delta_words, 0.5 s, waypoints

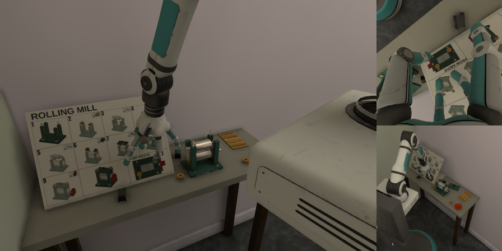R -124 411 615, -16 98 13, -46 -19 87, 56, tips 0 -39 146, 90 -30 145, 20 28 147, -20 28 147, -89 -29 145. Base. Camera 1364, 0 46 89, 100 0 0

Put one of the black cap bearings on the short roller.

R left 95 down 86 near 63 tipnear 8 ccw 1 tipright 9 open 1t500500500i500500500m500500500r499500500l500500500 B500500500
